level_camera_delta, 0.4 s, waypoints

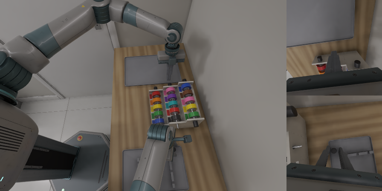R 125 721 91, 33 94 -6, -20 0 -98, 36. L 122 658 472, 1 98 -21, 100 0 7, 0. Base. Camera 1556, -3 88 48, 100 3 0

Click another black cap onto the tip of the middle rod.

R500506500500500500500 L500500500 B500500500
